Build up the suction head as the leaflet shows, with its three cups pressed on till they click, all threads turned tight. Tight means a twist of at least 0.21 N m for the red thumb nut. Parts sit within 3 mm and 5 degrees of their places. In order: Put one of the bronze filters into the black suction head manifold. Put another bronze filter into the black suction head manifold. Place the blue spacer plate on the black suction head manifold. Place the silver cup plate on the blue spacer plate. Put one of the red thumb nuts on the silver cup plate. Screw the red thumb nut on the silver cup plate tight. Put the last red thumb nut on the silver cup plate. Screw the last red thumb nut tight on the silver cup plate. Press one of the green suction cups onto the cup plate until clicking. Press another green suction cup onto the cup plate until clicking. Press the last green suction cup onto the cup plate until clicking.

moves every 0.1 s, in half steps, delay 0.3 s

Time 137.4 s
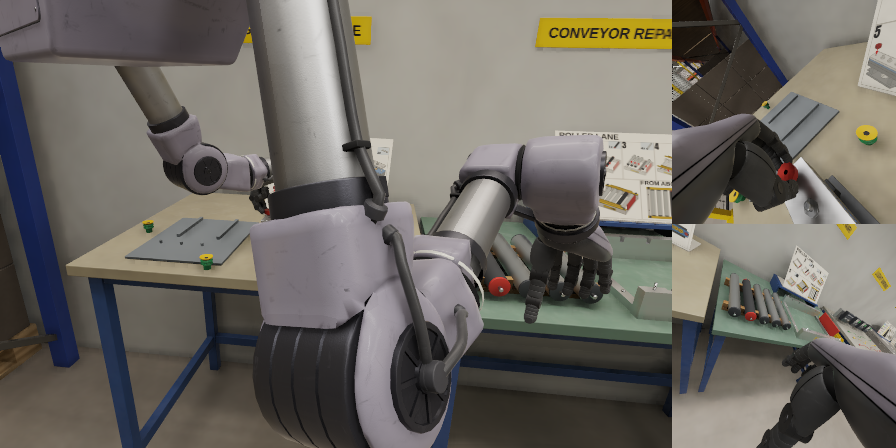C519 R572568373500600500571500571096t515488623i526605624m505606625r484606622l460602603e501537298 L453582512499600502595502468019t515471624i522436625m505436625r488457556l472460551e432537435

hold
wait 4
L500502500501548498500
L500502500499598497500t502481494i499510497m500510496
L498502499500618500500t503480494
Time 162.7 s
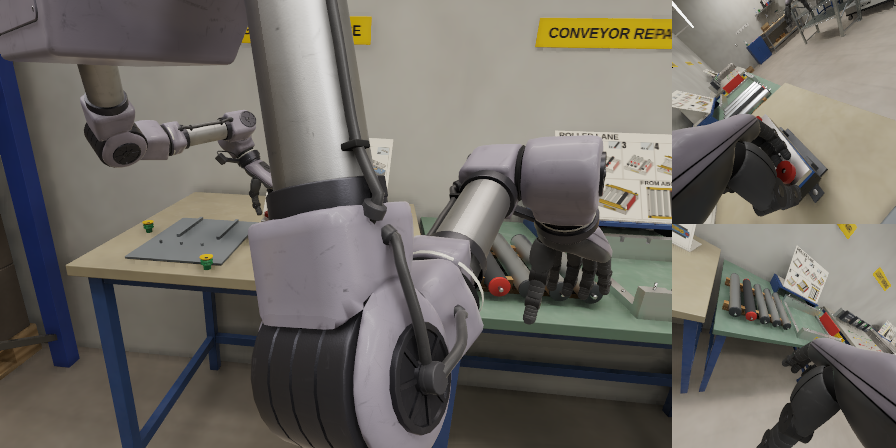C519 R572568372500600500571500571096t515488623i526605624m505606625r484606622l460602603e501537297 L452583512498600500402498521033t515478624i523428625m505430625r489460565l473463559e385528453

L504498500503386499500
L504498502502386501500
L502500501502384501500
L502500501502382501500
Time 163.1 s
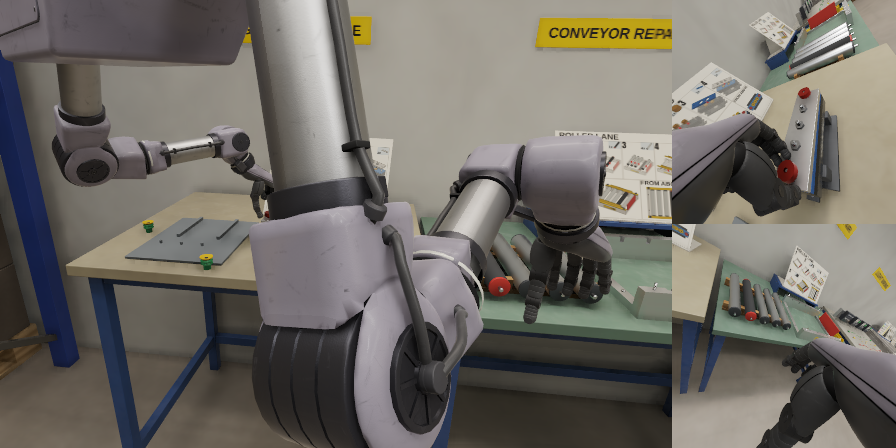C519 R572568373500600500571500571096t515488623i526605624m505606625r484606622l460602603e501537298 L453583512500600499427499432034t515478624i523428625m505429625r489460566l473463559e385538432

L503500499501384503500
L502500501501386503500
L502500501501384503500t500498500i500501500m500502500
L502500501501386503500t500495500i500504500m500505500
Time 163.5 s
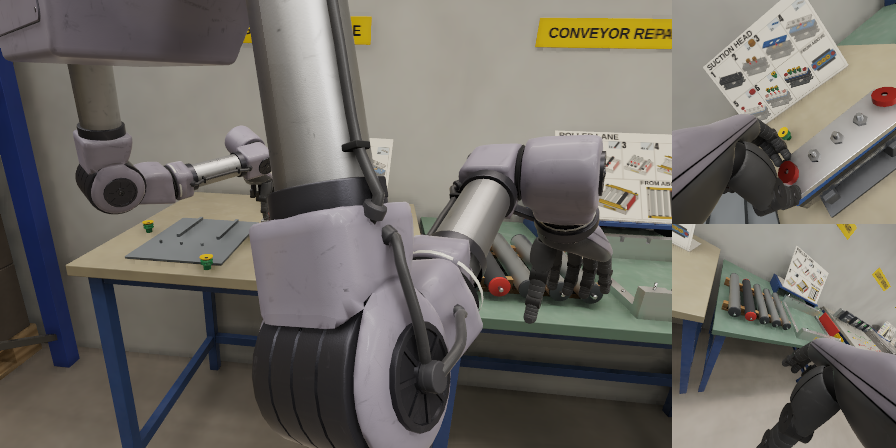C519 R572568373500600500571500571096t515488623i526605624m505606625r484606622l460602603e500537298 L453583512501600499493499400034t515478624i523428625m505429625r489460566l473463559e401543423

L502498501498382504500m500505500
L502498501498384504500t500496500i500504500m500505500
L500498500499390502500t500501500i500504500m500505500
L500498500499432502500i500504500m500505500
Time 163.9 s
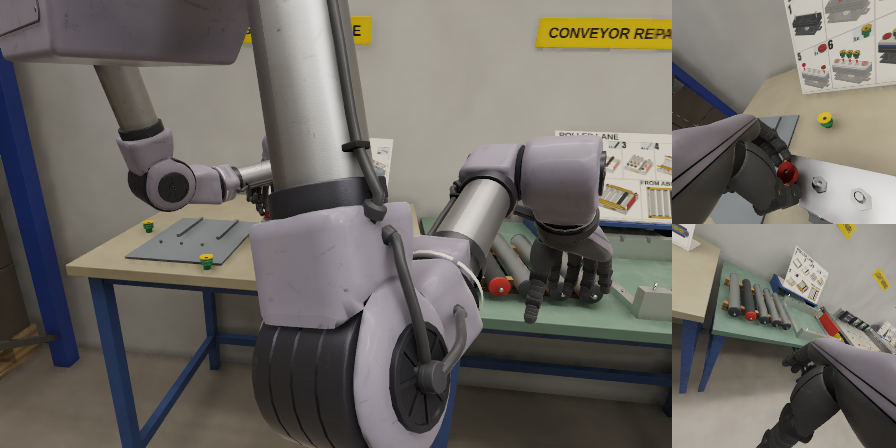C519 R572568373500600500571500571096t515488623i526605624m505606625r484606622l460602603e500537298 L453584512501600500576499435029t515475624i522431625m505432625r489460566l473463559e427540431

L498498499498476504500i500504500m500500499
Li500504500
Li500504500
Lt500496500i500501500m500502500
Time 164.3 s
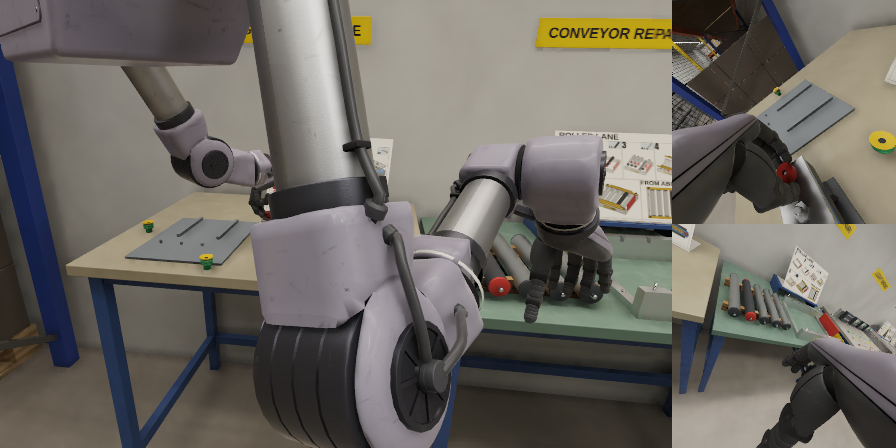C519 R572568373500600500571500571096t515488623i526605624m505606625r484606622l460602603e501537298 L452583512500600500600500492024t515475624i522435625m505436626r489460566l473463559e435534441

Lt500489498i500504499m500506499r500500498l500500498
L503500499r500500497
L503500499t501490497i500505498l500500497
Lt501489497i499507498m500505498r500500497
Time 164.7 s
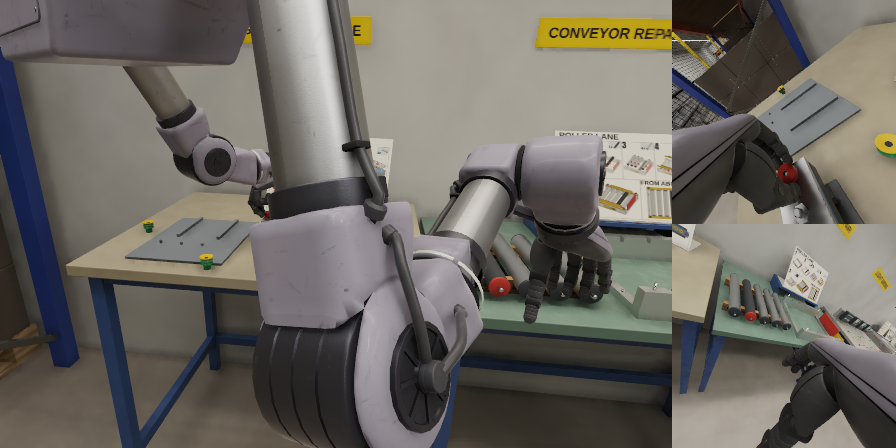C519 R572568373500600500571500571096t515488623i526605624m505606625r484606622l460602603e501537298 L452583512499600500600501493022t515474625i522437626m505437625r489460566l473463559e435534441

Lt502487496i499508497m500506497r500500497l500500498
Ll500500498
Lt502486496i499509497m500508497r500500497l500500498
L502500501501526498500l500499498
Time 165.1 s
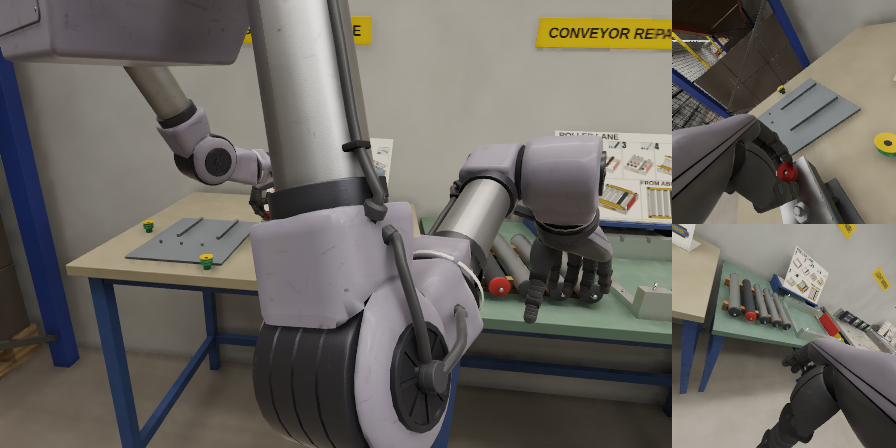C519 R572568373500600500571500571096t515488623i526605624m505606625r484606622l460602603e501537298 L453583512499600500600501493020t515472624i522437625m505437625r489460562l473463556e435534441

L502500501501570498500
L503500499500602500500t502485496i499510497r500499498l500499498
L503500499500614500500t502483496i499511497m500509497r500499498
L503500499501614498500t501481495i499512497r500499498l500499498
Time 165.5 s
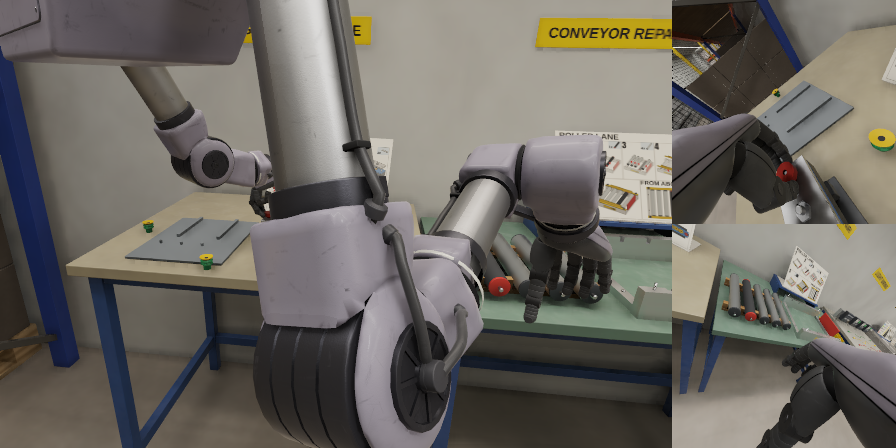C519 R572568373500600500571500571096t515488623i526605624m505606625r484606622l460602603e501537298 L453583512500600500598500479020t515472624i522437625m505438625r489460559l473462554e434535440

L501500498501616498500t501480494i499512496m500510496r500499498
L501500498501616498500r500499499l500499499
L501500498501618498500r500498499
L501500498501616498500
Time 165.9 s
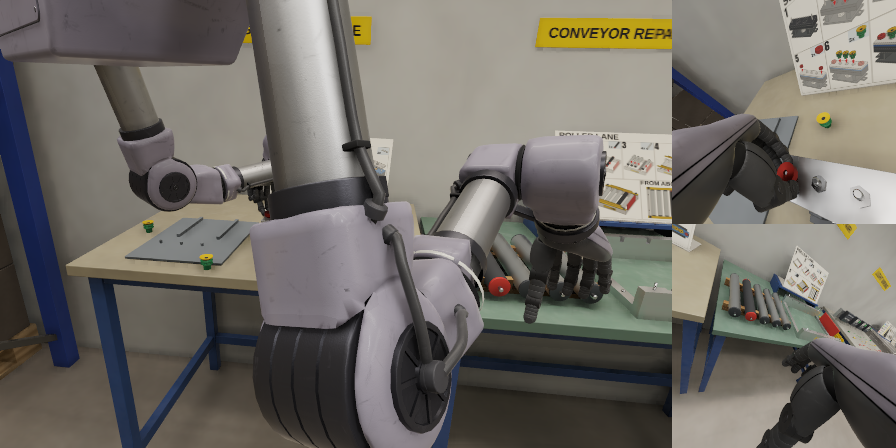C519 R572568373500600500571500571096t515488623i526605624m505606625r484606622l460602603e501537298 L453583512500600499542500409019t515472624i522437625m505438625r488459557l472461551e416543423

L500500500501614498500
L498500499499616497500
L498500499498616499500
L498500499498614499500
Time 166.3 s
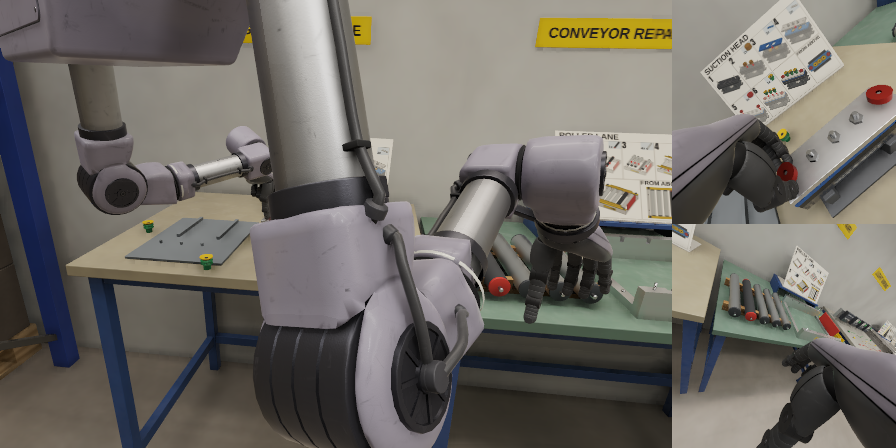C519 R572568373500600500571500571096t515488623i526605624m505606625r484606622l460602603e501537297 L453583512499600500458500409019t515472624i522437625m505438625r488457556l472460551e393541426

L498500499496616498500
L497500501496612498500
L497498501498612499500
L497498501498616499500
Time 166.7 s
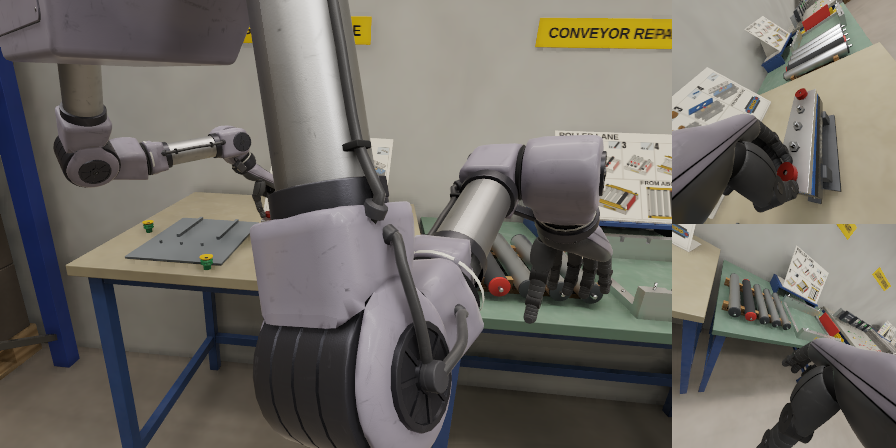C519 R572568373500600500571500571096t515488623i526605624m505606625r484606622l460602603e501537298 L453584512499600501404499472019t515472624i522437625m505438625r488457556l472460551e380532443

L499498502497614501500
L499498502497616501500t501490497i499506498m500505498
L499498502496616503500t499500500i500501500m500501500
L499498502496590503500t499501500i500499500m500499500
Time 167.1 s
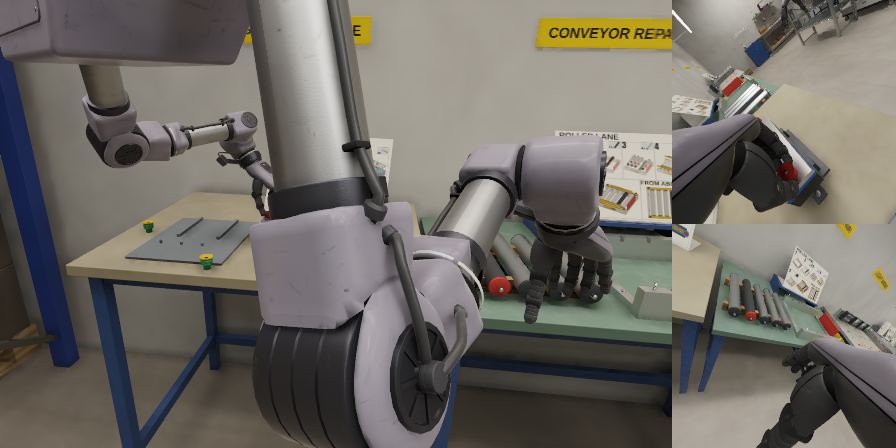C519 R572568373500600500571500571096t515488623i526605624m505606625r484606622l460602603e501537298 L453584512500600502410499543019t515472624i522437625m505439625r488457556l472460551e388528455

L500498500498544504500t499501500
L498498499498514504500t500501500m500499500
Lt500501500i500500499m500498500
Lt500505500i500496500m500494500
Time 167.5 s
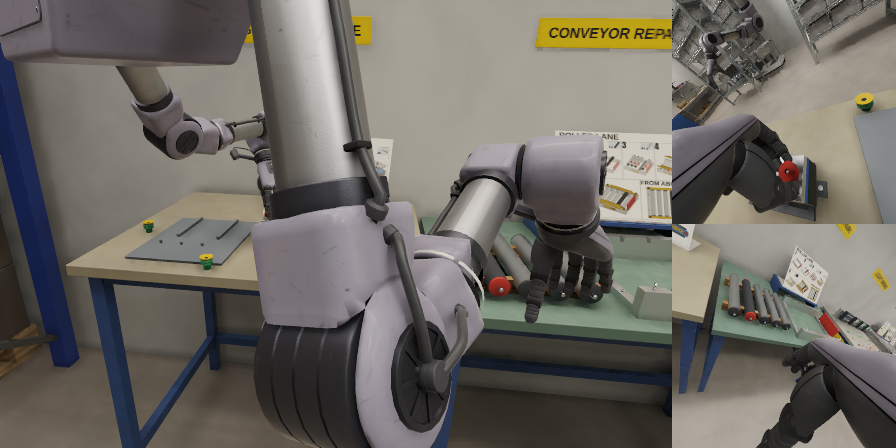C519 R572567373500600500571500571096t515488623i526605624m505606625r484606622l460602603e501537298 L453583512501600500461500592022t515473624i522434626m505438625r488457556l472460551e414524464

Lt500505500i501494500m500490500r500502504l500501504
L497500501500474500500t500503500m500493500r500501505l501502505
L498502499500428500500m500497500r500501505l501502506
L496502500500396500500r500501506l500501505
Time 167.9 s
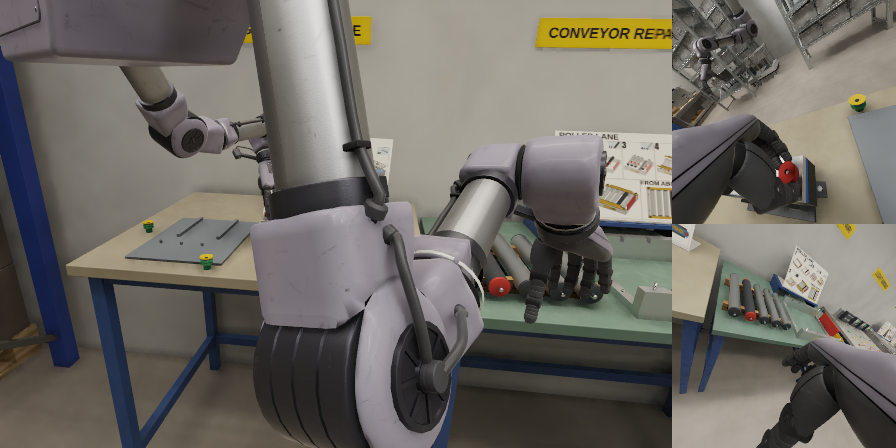C519 R572568373500600500571500571096t515488623i526605624m505606625r484606622l460602603e501537298 L453583512500600500462500593031t515477624i522431625m505432625r488457556l472461552e415524464

L498500499500386500500
L501498498499384497500r500501504
L504498500502384496500r500501502l500500501
L505502507501382498500m500497502
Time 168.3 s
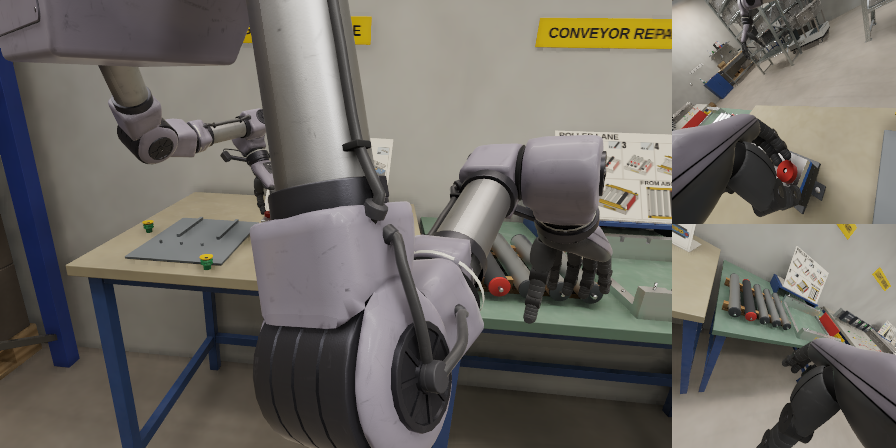C519 R572568373500600500571500571096t515488623i526605624m505606625r484606622l460602603e501537297 L452584512499600500419498559035t515478624i523428625m505428625r489459563l473463558e400527461

L507502499499384497500m500499501
L502500496501382498500
L503498499503386499500
L503500499503384499500
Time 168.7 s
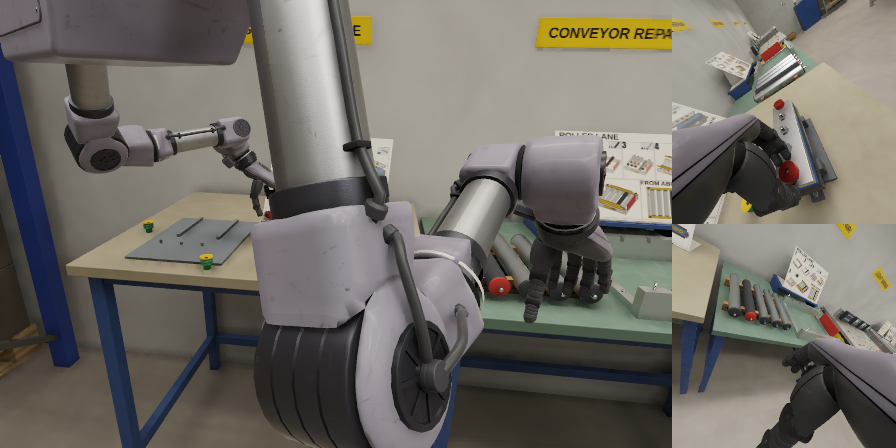C519 R572567373500600501571500571096t515488623i526605624m505606625r484606622l460602603e501537297 L453583512499600499402499479035t515478624i523428625m505428625r489460566l473463559e380530448

L503500499502384501500
L502500501502384501500
L502500501502384501500
L502500501501384503500
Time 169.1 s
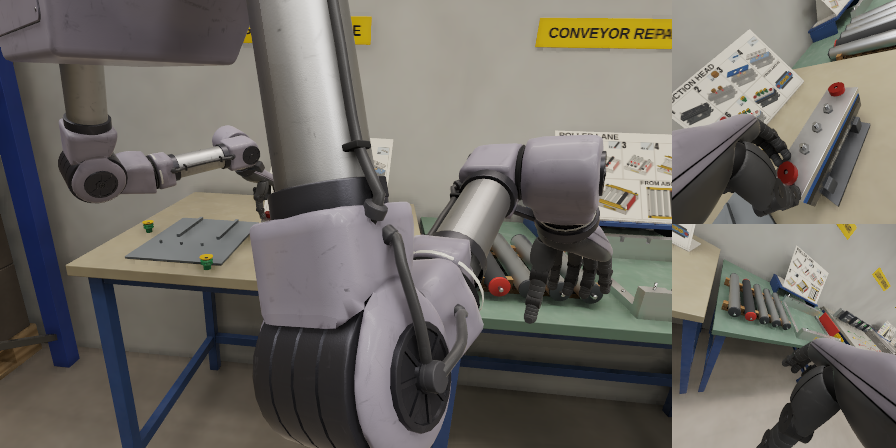C519 R572568372500600500571500571096t515488623i526605624m505606625r484606622l460602603e501537298 L453583512500600499461499408034t515478624i523428625m505428626r489460566l473463559e393541426

L502500501500386504500
L502500501501384503500t500497500i500503500m500504500
L502500501501384503500t500495500i500505500m500506500
L500498500499384502500
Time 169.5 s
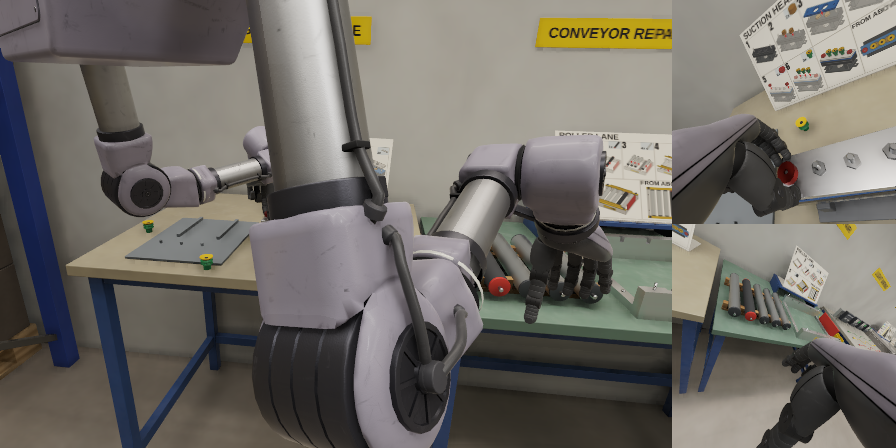C519 R572568373500600500571500571096t515488623i526605624m505606625r484606622l460602603e500537298 L453583512501600499533499406034t515478624i523428625m505429626r489460566l473463559e410543422

L500498500499384502500t500496500i500505500m500506500
L500498500498410504500t500496500i500505500m500506500
L500496500498456504500t500496500i500505500m500500499
Lt501497499i500501499m500504498
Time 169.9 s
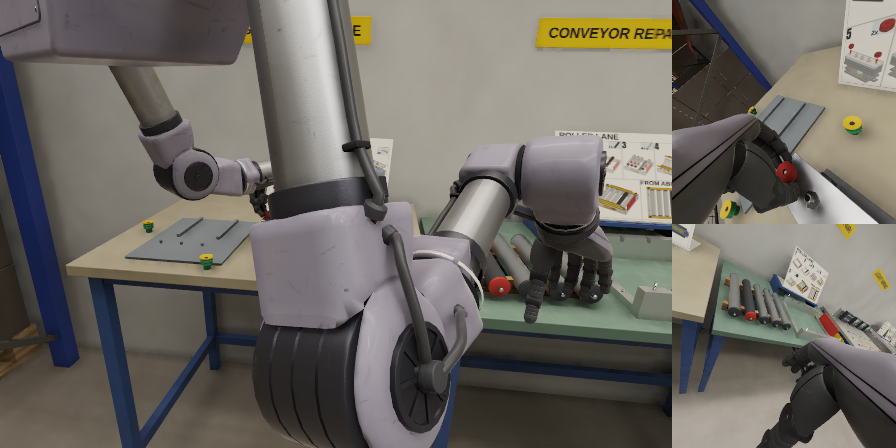C519 R572568373500600500571500571096t515488623i526605624m505606625r484606622l460602603e500537298 L453584512502600500593499464025t515474624i522433625m505434626r489460566l473463559e429539432

Lt502489497i500505498m500506497r500500498l500500498
L500500500t502481494i499509497m500510497r500500497
L500500500500522500500t503472489i499514495m500514494l500500497
L500500500500564500500t504466486i499517494m500516493r500500497
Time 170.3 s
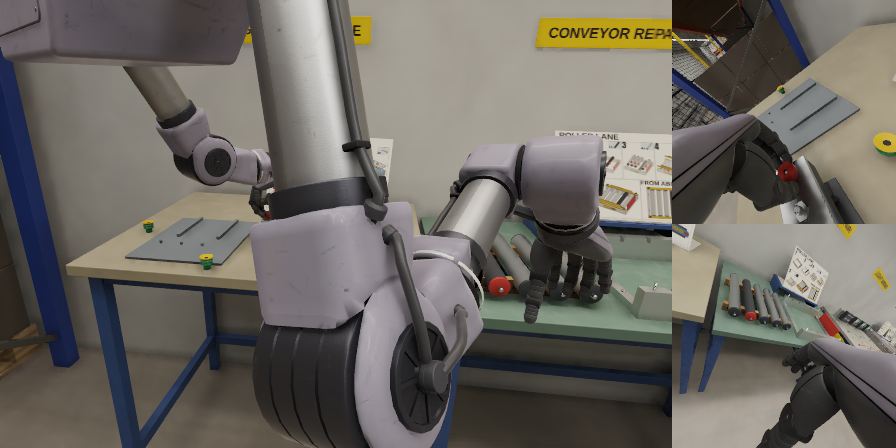C519 R572568373500600500571500571096t515488623i526605624m505606625r484606622l460602603e501537298 L453583512500600500600500493022t515473624i522435625m505436625r489460566l473463559e435534441

L500500500500596500500t504466486i499518494m500516493r500500497l500500498
L499500502500602500500l500500498
L502500501501604498500t504466485r500500497l500500498
L500500500501604498500l500500498
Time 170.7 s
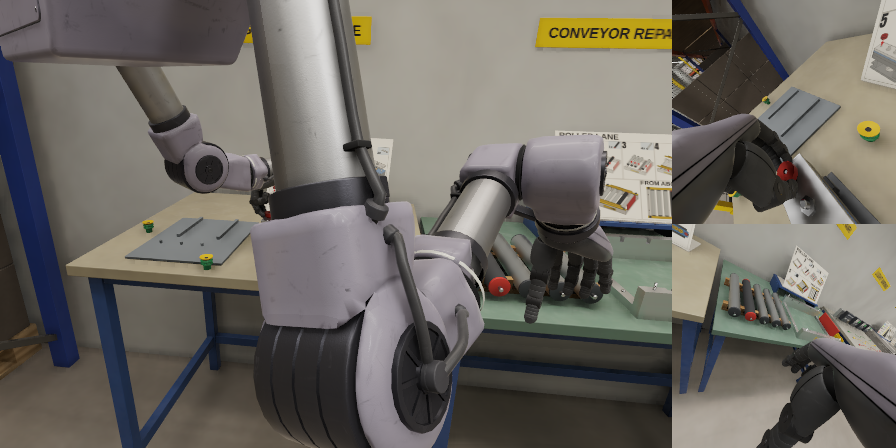C519 R572568372500600500571500571096t515488623i526605624m505606625r484606622l460602603e501537298 L453583512500600500593500462018t515470624i522436625m505438625r489460562l473463556e432536436

L500500500501606498500
L500500500501606498500r500499498l500499498
L500500500501606498500
L500500500501606498500
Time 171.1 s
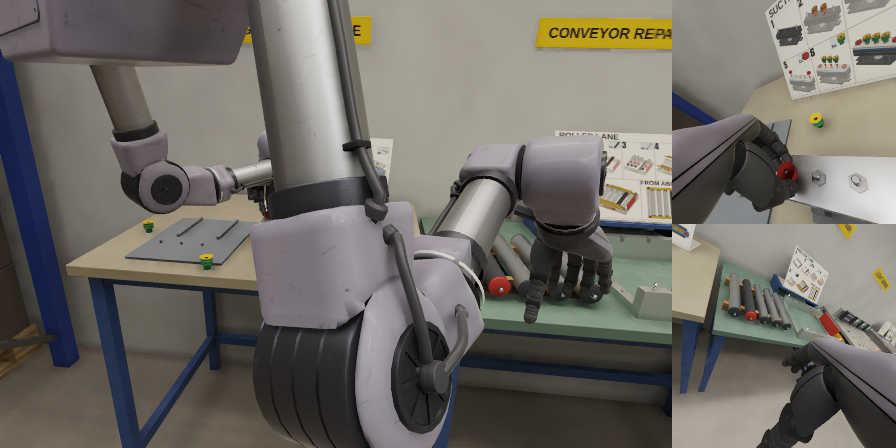C519 R572568373500600500571500571096t515488623i526605624m505606625r484606622l460602603e501537298 L453583512499600499540499408018t514470624i522437625m505438625r489460559l473463554e418543424

L500498500501590498500t506466485r500499499l500499499
L499498502499570497500
L502498501498554499500
L502498501498548499500i499519493r500499499l500499499
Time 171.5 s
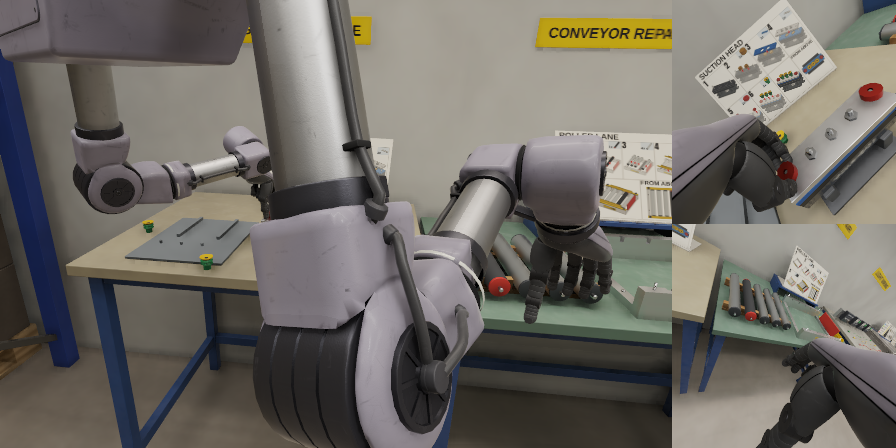C519 R572568373500600500571500571096t515488623i526605624m505606625r484606622l460602603e501537298 L453583512499600500464500407018t514470624i522436625m505438625r488459557l473462552e397542424

L502498501498546499500
L502498501498546499500
L502498501499546497500
L502498501499546497500
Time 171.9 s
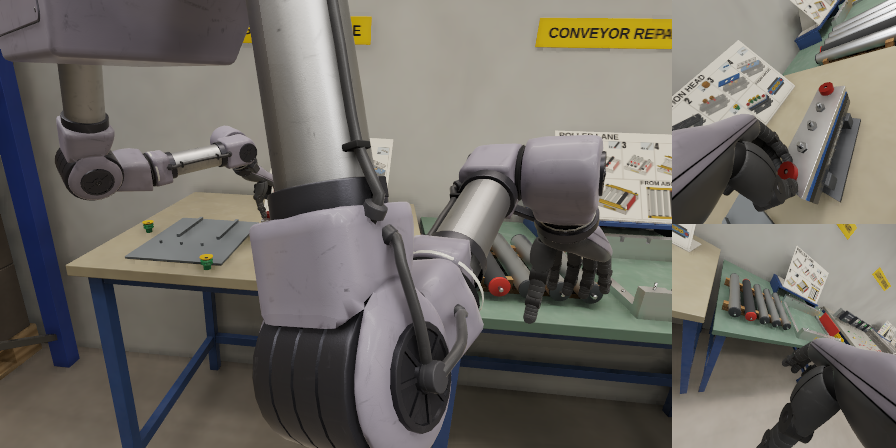C519 R572568373500600500571500571096t515488623i526605624m505606625r484606622l460602603e501537298 L453583512499600501430500429018t515470624i522436625m505438625r488458556l472460551e385538431

L502498501498546499500
L503498499500548500500
L501498498500548500500t503466485m500514494
L501498498498548499500
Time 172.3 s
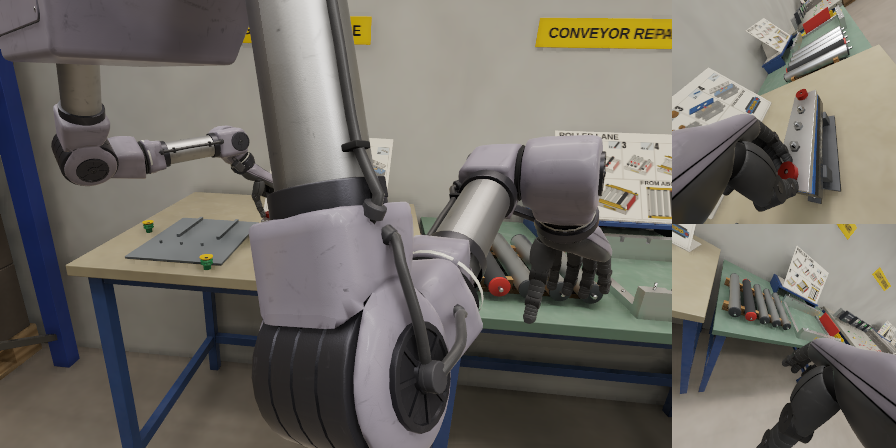C519 R572568373500600500571500571096t515488623i526605624m505606625r484606622l460602603e501537298 L453583512500600500408500461018t516470624i522436625m505439625r488457556l472460551e379532441

L501498498498548499500
L501500498500546500500
L501500498500548500500
L501498498499548502500
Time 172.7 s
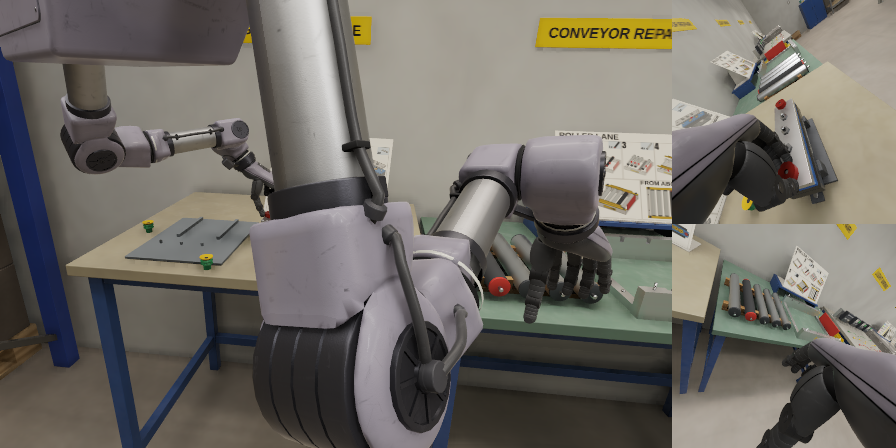C519 R572568373500600500571500571096t515488623i526605624m505606625r484606622l460602603e501537298 L453583512500600500400500491018t516470624i522436625m505439625r488457556l472460551e379530447

L501498498499548502500
L501500498497548501500
L499500497498542499500t501466484m500512494
L499498497500530500500
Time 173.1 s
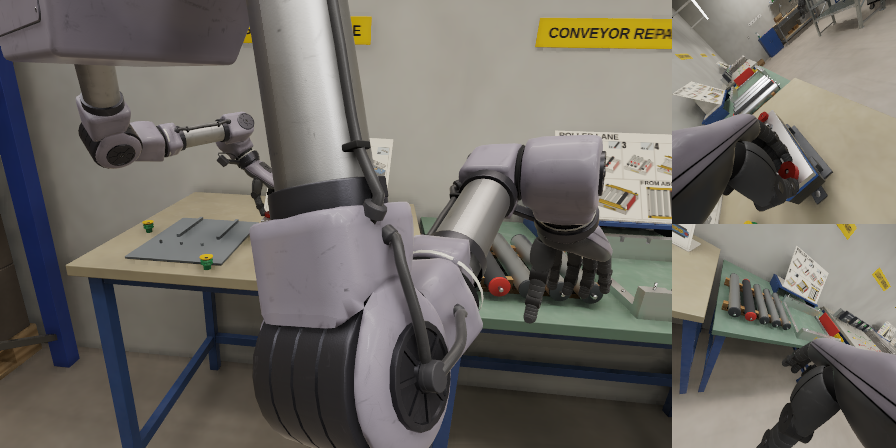C519 R572568373500600500571500571096t515488623i526605624m505606625r484606622l460602603e501537298 L453583512500600501403500525017t516470624i522436625m505439625r488457556l472460551e385528453

L499500497499520502500
L499500497499516502500
L500500496499516502500t499467485i498521492m500511495
L500500496499518502500
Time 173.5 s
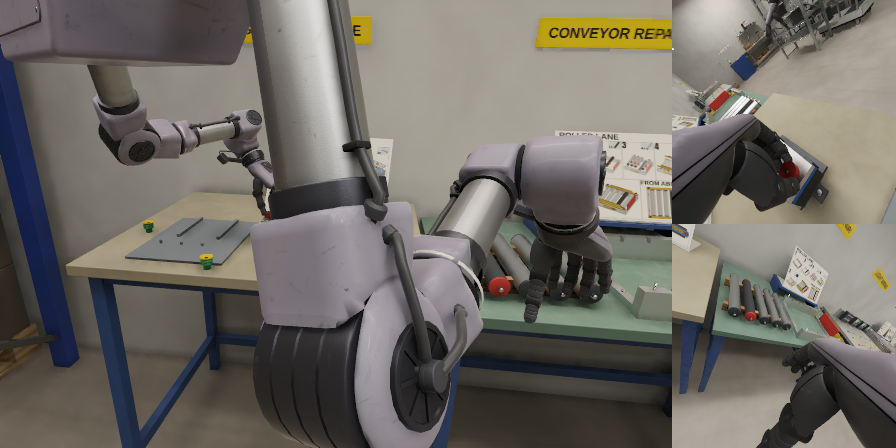C519 R572568373500600500571500571096t515488623i526605624m505606625r484606622l460602603e501537298 L453583512500600500414500551017t517470624i522435626m505440625r488457556l472460551e394527458

L499500497500518500500
L497500496500516500500
L497500496499516502500
L499500497501516503500t498467485
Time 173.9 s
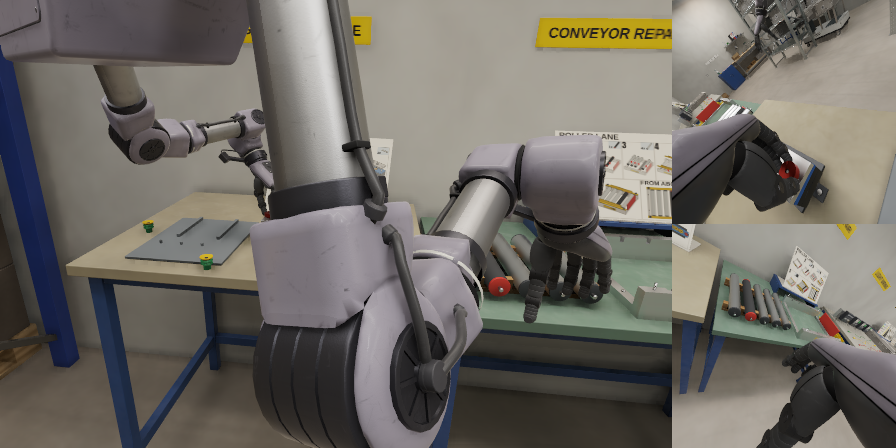C519 R572568373500600500571500571096t515488623i526605624m505606625r484606622l460602603e501537298 L453583512501600500421501561017t517470624i522435626m505440625r488457556l472460551e397527460

L499500497501518503500
L497500496499518502500
L497500496499516502500
L498500499500500500500
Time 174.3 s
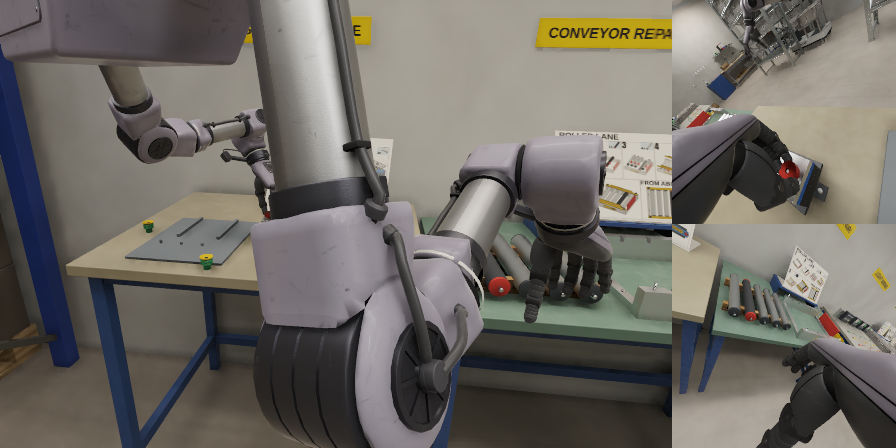C519 R572568373500600500571500571096t515488623i526605624m505606625r484606622l460602603e501537298 L453583512500600500428500569017t517470624i522435626m505440625r488457556l472460551e401526461

Lt497467485m500510496
hold
hold
hold
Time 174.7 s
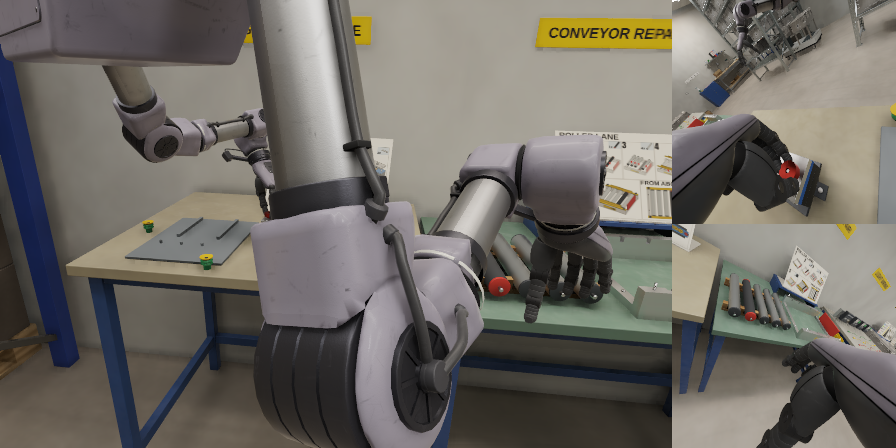C519 R572568373500600500571500571096t515488623i526605624m505606625r484606622l460602603e501537298 L453583512501600500430501571017t516470624i522435626m505440625r488457556l472460551e402526461

L501500498500490500500t499471488i499520492m500509495
L501500498500480500500t499486495i499509497m500504498
L499500497499486502500t501500500i500499500m500499500
Lt501500500
L500500500502498501500t501500500i500499500m500499500
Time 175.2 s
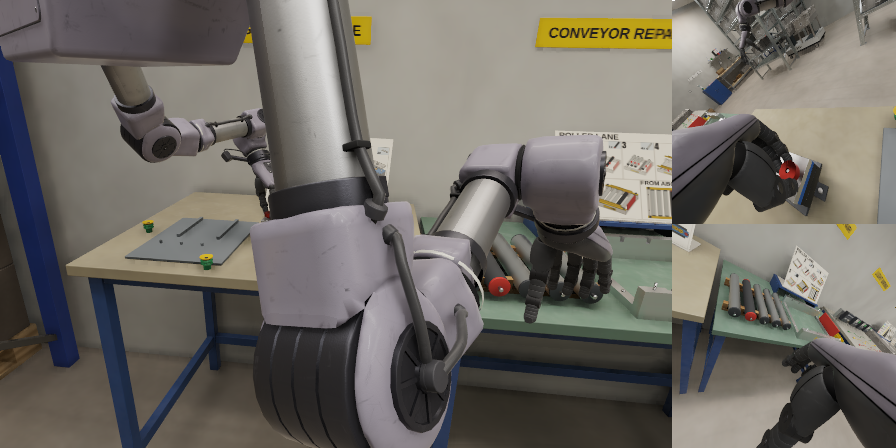C519 R572568373500600500571500571096t515488623i526605624m505606625r484606622l460602603e501537298 L453583512501600500426501567017t515470624i522435625m505440625r488457556l472460551e399527461

Lt500499500i500499500m500499500
L498502499t500500499i500498500m500498500
Lt499504500i500495500m500493500r500501502l500501501
Lt499508500i501493500m500487500r500501505l500501504
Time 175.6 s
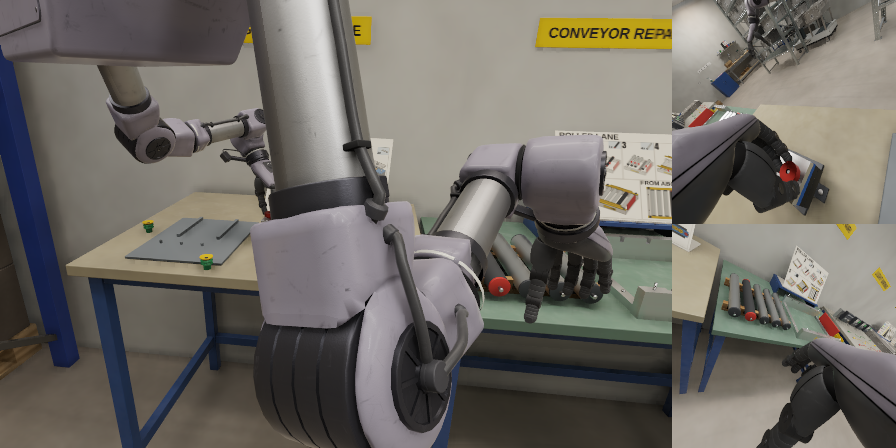C519 R572568373500600500571500571096t515488623i526605624m505606625r484606622l460602603e501537298 L453583512501600500423501564022t516473624i522433626m505438626r488457556l472460551e399527460

Li500495500m500490500r500503506l500501505
Lt500503501i500499500m500496500r500502506l500501505
Lr500501505l500501504
L500498500t500501500i500499500m500498500r500500504l500501504
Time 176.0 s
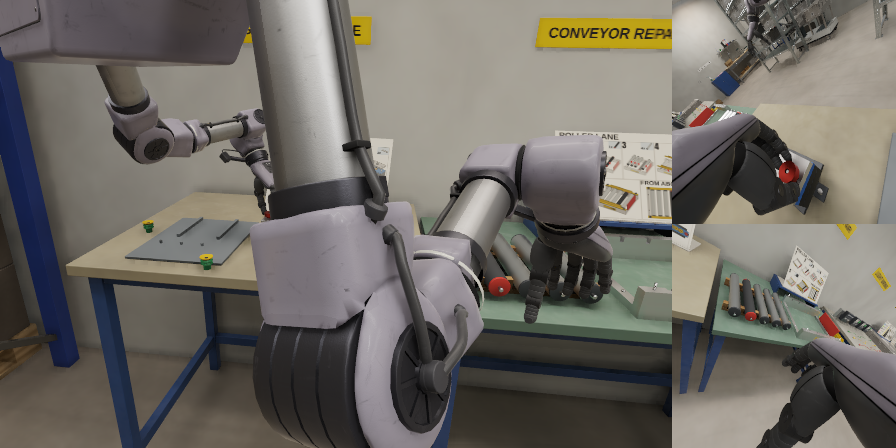C519 R572568373500600500571500571096t515488623i526605624m505606625r484606622l460602603e501537298 L453583512501600500423500564035t515478624i523427626m505429626r488458559l473461553e398527460

L500486500t500503500i500496500m500495500
L500472504500496500500m500496500
L503454520499470502500t500502500m500498500
L506446540499440502500
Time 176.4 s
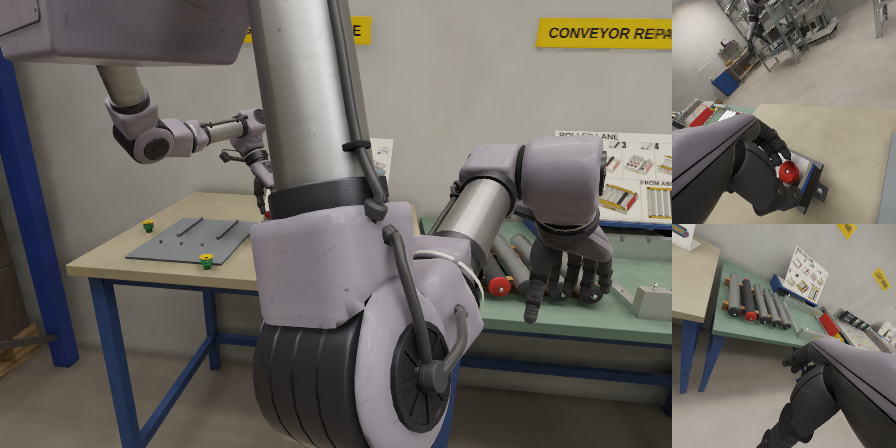C519 R572568373500600500571500571096t515488623i526605624m505606625r484606622l460602603e501537298 L453583512501600500423500564038t515480625i523427626m505426625r489460565l473462559e398527460

L511462560500422500500
L512492575498418499500
L513514582499416497500
L514526585503414499500
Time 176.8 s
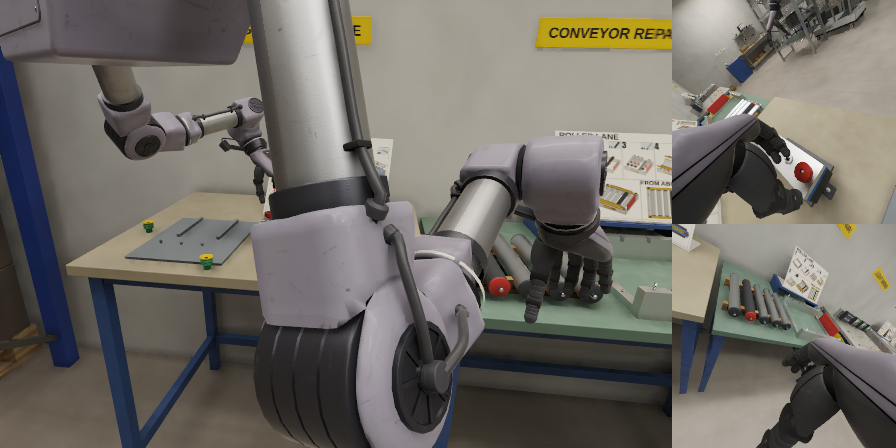C519 R572568373500600500571500571096t515488623i526605624m505606625r484606622l460602603e501537298 L454573518499600500408499538044t515483625i523423626m505423625r489460566l473462560e391524462

L513540577502414501500
L512550570502414501500
L510558558502418501500
L509564543504424502500
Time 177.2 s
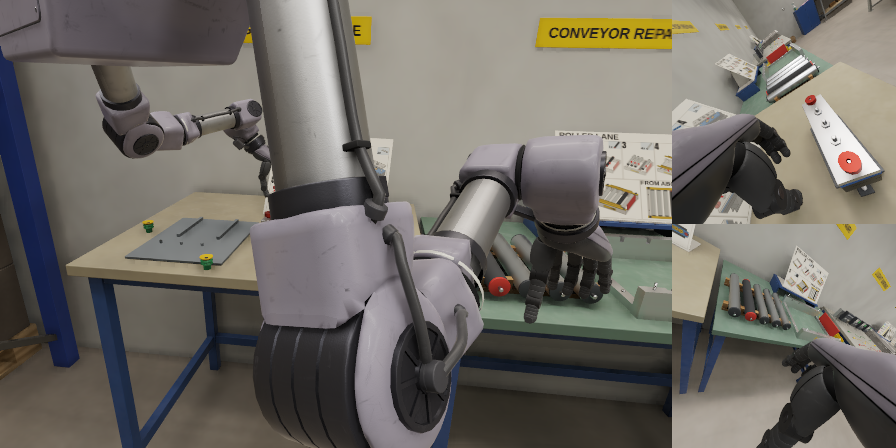C519 R572568373500600500571500571096t515488623i526605624m505606625r484606622l460602603e501537298 L456576533500600499401500485044t515483625i523423626m505423625r489460566l473462560e394525462

L506556523504442502500
L504538509504462502500
L501518503504480502500
hold
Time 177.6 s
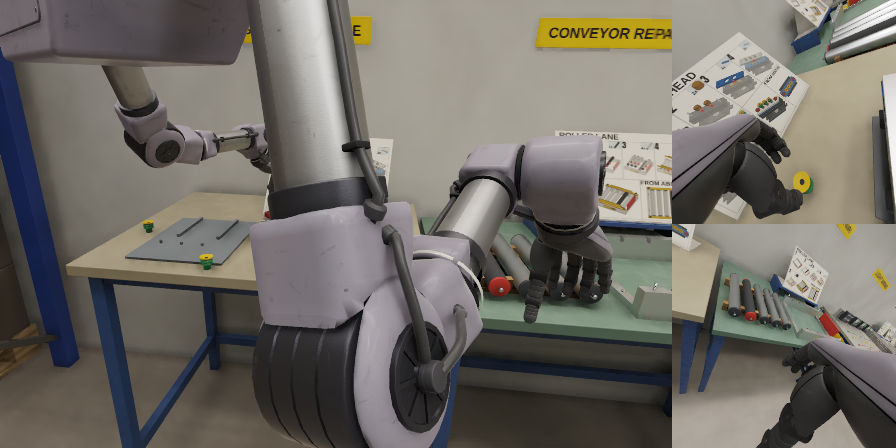C519 R572568373500600500571500571096t515488623i526605624m505606625r484606622l460602603e500537298 L458587546500600498427499431044t515483625i523423626m505423625r489460566l473462560e406529458

hold
L500502500
L500504500
L498512499
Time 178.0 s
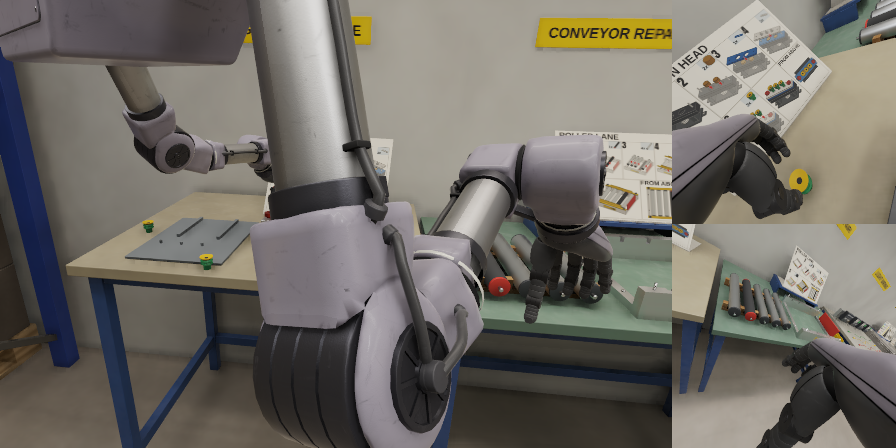C519 R572568373500600500571500571096t515488623i526605624m505606625r484606622l460602603e501537298 L459592547500600500441500419044t515483625i523423626m505423625r489460566l473462560e410531456

L498522499
L498536499
L501542498t500497500i500503500m500502500
L501538498t500494500i499506500m500505500
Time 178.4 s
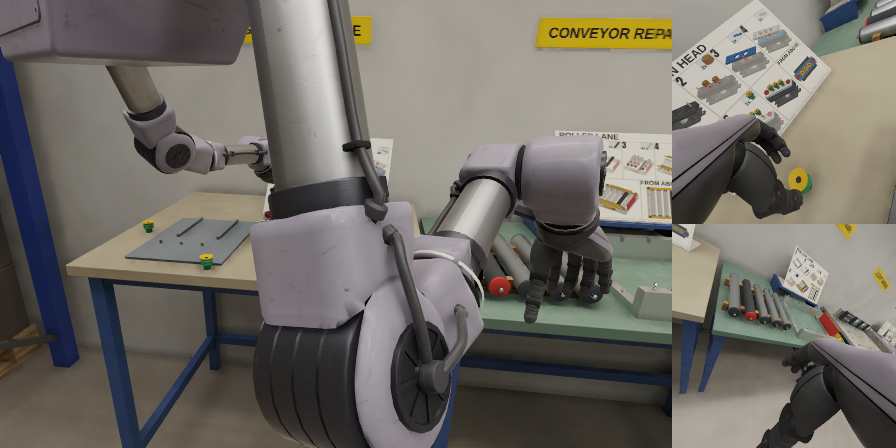C519 R572568373500600500571500571096t515488623i526605624m505606625r484606622l460602603e501537298 L458593547500600500441500419044t515483625i523423626m505423625r489460566l473462560e411531455

L500528500m500505500
L500514500t500495500i499506500m500505500
Lt500495500i499506500m500505500
Lt500495500i499506500m500505500
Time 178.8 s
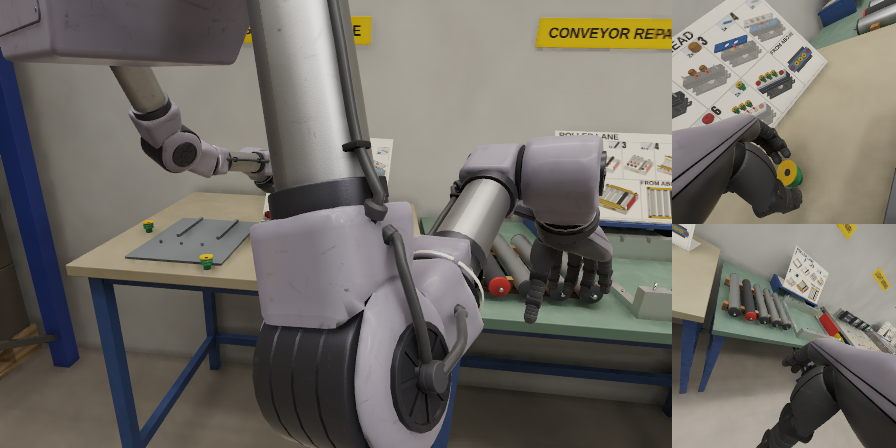C519 R572568373500600500571500571096t515488623i526605624m505606625r484606622l460602603e501537298 L458602547500600500441500419037t515479625i523427626m505427625r489460566l473462560e415530456

Lt500495500i499506500m500505500
Lt500500499i500502500m500505500
Li500501499m500505500
Lt501493498i500505498m500502499
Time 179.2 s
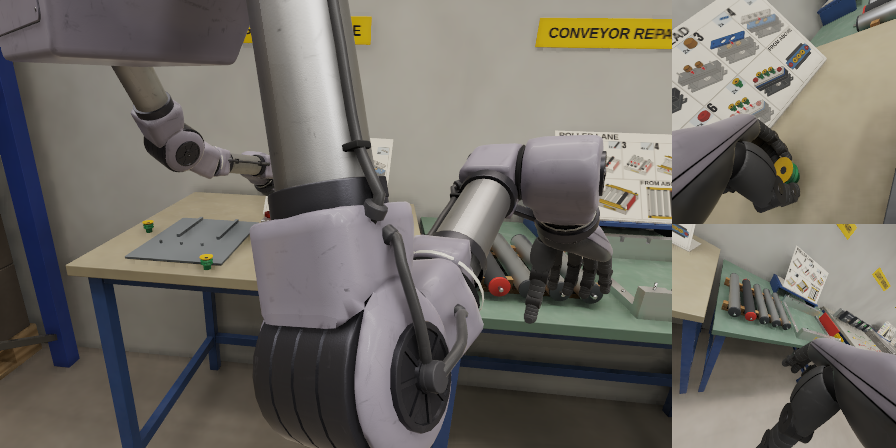C519 R572568373500600500571500571096t515488623i526605624m505606625r484606622l460602603e501537298 L458603547500600500441500419027t515474625i522433626m505432625r489460566l473462560e415530456

Lt501485497i499508498m500503498r500499498l500500498
Lt501483497m500503498r500500497
Lt501485497i499508498m500505498l500500497
Li499509498r500500497
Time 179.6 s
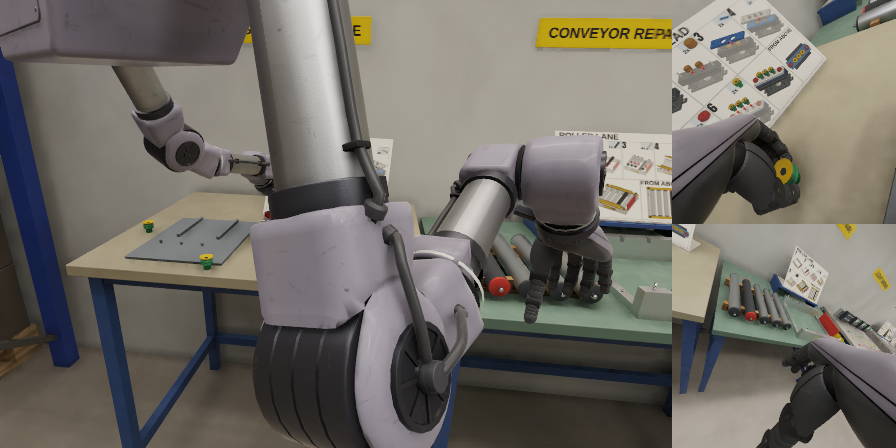C519 R572568373500600500571500571096t515488623i526605624m505606625r484606622l460602603e501537298 L458603547500600500441500419024t515475624i522435625m505435626r489460566l473462560e415530456

Lr500500497l500500498
L500498500t502483495i499512497m500508497l500500498
L500490500t503473491i499516495m500512495r500500497l500500498
L503476495t504469488i498518494m500514494l500500498
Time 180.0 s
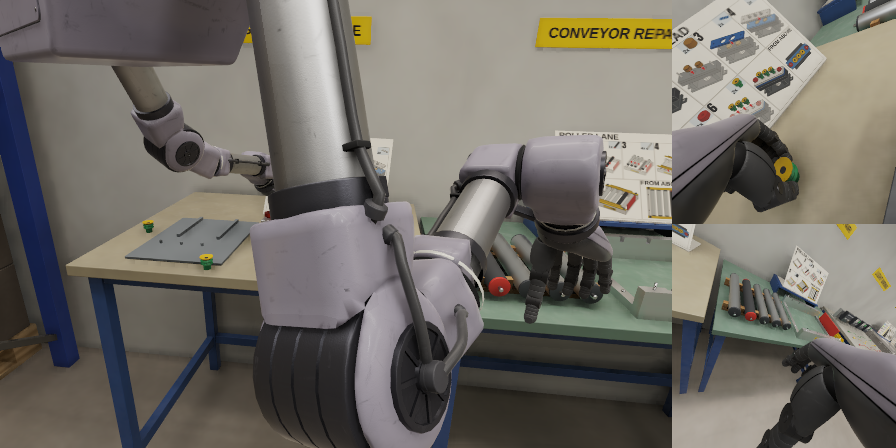C519 R572568373500600500571500571096t515488623i526605624m505606625r484606622l460602603e501537298 L458603547500600500441500419023t514473624i522434626m505434625r489460562l473462556e415530456

L512458482500498500500t504467487i498519493m500515493r500499497l500499498
L521444466500496500500t505467487i498520493l500499498
L535440444498494499500t505465485i498521492m500516492l500499498
L548436428498494499500t506463483i498522491m500518492r500499499
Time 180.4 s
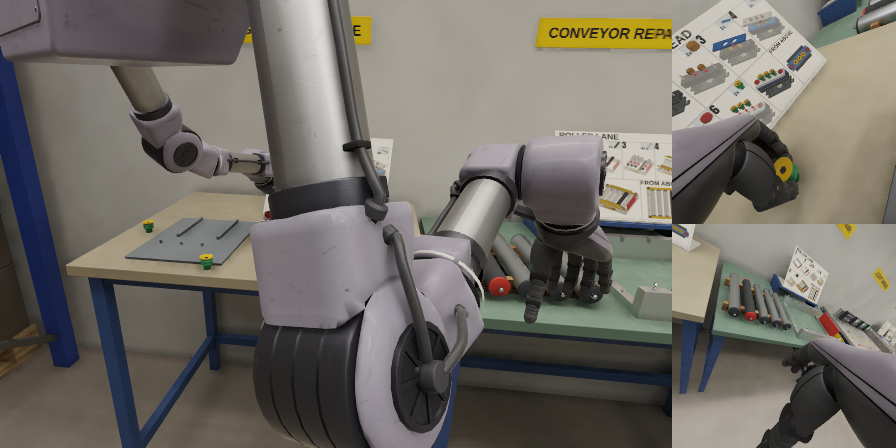C519 R572568373500600500571500571096t515488623i526605624m505606625r484606622l460602603e501537298 L459601546500600500441500419022t514472624i522435626m505435625r489460559l473462554e414531455

L552440421500494500500l500499499
L553438417500494500500m500517492r500499499
L554438416498494499500i498522492r500499499l500499499
L553442422498494499500
